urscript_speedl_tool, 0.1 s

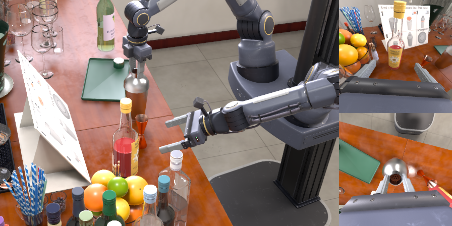R -52 1103 1619, 1 100 0, 59 -1 -80, 37. L 54 1098 1278, -86 49 12, 14 0 99, 110. Base. Camera 1294, 3 62 78, 100 -6 0

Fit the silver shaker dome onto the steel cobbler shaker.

speedl(in_tool([-0.003, -0.001, 0.020, 0.00, 0.00, 0.00]), a=5) # right
rq_move(191) # right
speedl(in_tool([0.000, 0.000, 0.000, 0.00, 0.00, 0.00]), a=5) # left
rq_move(0) # left
set_base([0.000, 0.000, 0.00])
